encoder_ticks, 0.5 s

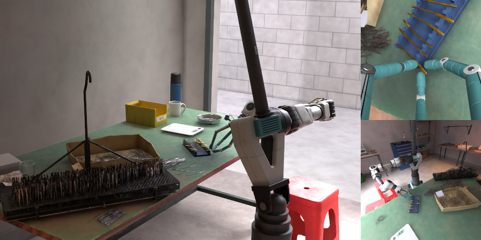R joints 71 86 -68 106 -52 47 -67, 585 -253 32, 31 67 -67, -28 -61 -74, 13, tips 0 -13 200, 10 7 199, -11 6 199. Torso joints 135. Base. Camera -1056 1460 843, 71 -65 -27, -67 -74 1
2857,3027,1272,3259,1452,2588,1288,13,0,-13,200,10,7,199,-11,6,199,135,0,0,2048

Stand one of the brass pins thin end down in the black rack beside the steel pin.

2857,3025,1274,3251,1462,2601,1268,0,0,-4,199,7,4,199,-5,3,199,135,0,0,2048
